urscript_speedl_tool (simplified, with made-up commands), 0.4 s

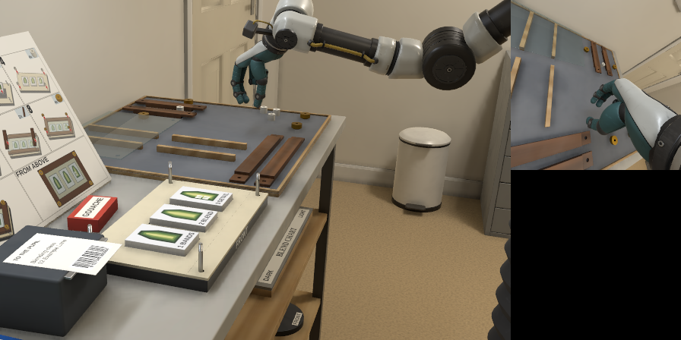R -1 336 1332, 0 100 0, -68 0 73, 29, tips 15 25 124, 23 69 125, 6 69 125, -10 40 66, -22 39 60. Base. Camera 434, 1 35 94, 100 -3 0

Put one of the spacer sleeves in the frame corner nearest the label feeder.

speedl(in_tool([-0.002, 0.000, -0.001, 0.00, 0.00, 0.00]), a=5)
rq_move(176)
set_thumb([0.000, 0.000, 0.000])
set_index([0.000, 0.000, 0.000])
set_middle([0.000, 0.000, 0.000])
set_ring([0.000, 0.000, 0.000])
set_little([0.000, 0.000, 0.000])
set_base([0.027, -0.162, -0.394])
